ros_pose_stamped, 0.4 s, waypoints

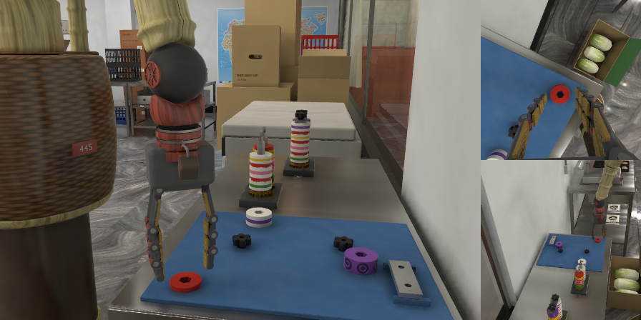R 547 -105 52, 0 0 -100, -64 -77 0, 63. Base. Camera 935 -570 361, -51 82 -25, 85 53 0
pose: {position: {x: 0.5469, y: -0.1051, z: 0.0516}, orientation: {x: -0.940, y: 0.341, z: 0.001, w: 0.001}}
gripper: {position: 0.0632}
base: {forward: 0.0000, left: 0.0000, turn_left: 0.000}

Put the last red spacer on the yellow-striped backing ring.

pose: {position: {x: 0.5468, y: -0.1040, z: 0.0311}, orientation: {x: -0.940, y: 0.341, z: 0.001, w: 0.002}}
gripper: {position: 0.0631}
